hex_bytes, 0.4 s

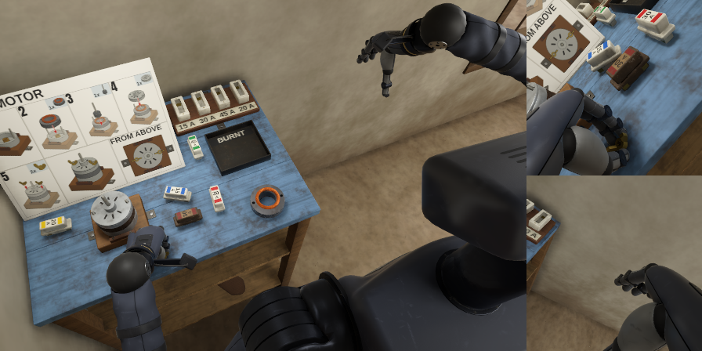R 279 572 649, 0 100 0, -32 0 95, 96, tips 15 -12 123, 21 106 124, 4 106 125, -13 107 122, -28 104 102. L -213 829 299, 0 100 0, 12 0 -99, 10, tips 15 -30 125, 24 -56 126, 6 -54 125, -11 -42 57, -22 -42 52. Base. Camera 844, 3 84 54, 100 -3 0

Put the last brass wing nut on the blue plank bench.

8008008008008008000008008008008008008008008008008008008008008008007F17F36E08008008005D57FE92F7F37F16A27E38006B47FF8038118317F880582E800800800
